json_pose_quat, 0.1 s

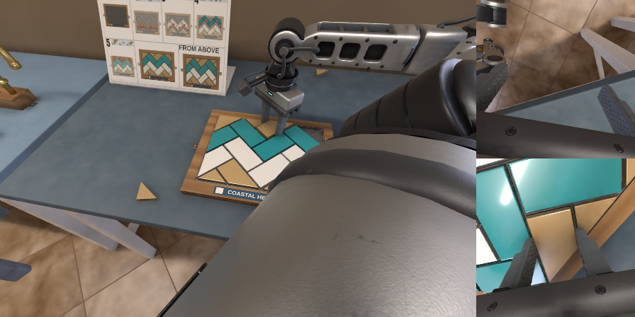R 282 -412 36, 0 0 -100, 97 -24 0, 47. L 401 110 99, 0 0 -100, 100 -3 0, 110. Base. Head -49 53. Camera 89 -56 405, 40 -45 -80, -75 -66 0
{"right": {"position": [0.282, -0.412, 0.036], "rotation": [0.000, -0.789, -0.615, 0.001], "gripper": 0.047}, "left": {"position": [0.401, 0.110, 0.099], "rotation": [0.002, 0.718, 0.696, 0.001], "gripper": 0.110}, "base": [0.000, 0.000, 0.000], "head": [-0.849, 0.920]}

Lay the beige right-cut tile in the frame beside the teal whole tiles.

{"right": {"gripper": 0.062}, "left": {"rotation": [0.001, 0.718, 0.696, 0.002]}}
